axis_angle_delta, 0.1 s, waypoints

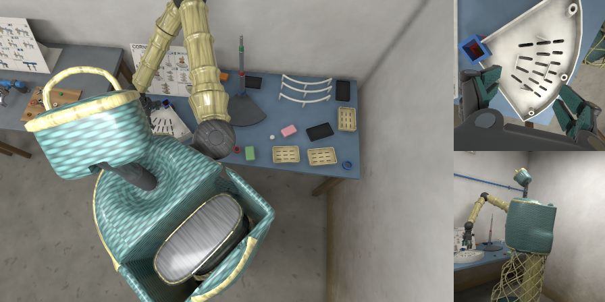R 573 -172 136, 1 1 -100, -61 79 0, 103. Base. Camera -216 -70 1297, 29 -20 -94, -70 -72 -6

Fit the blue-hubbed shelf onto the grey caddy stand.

position: 0.0 -0.1 -0.5; rotation: -0.16 -0.74 0.65 0.3
base: 0.1 0.0 0.0
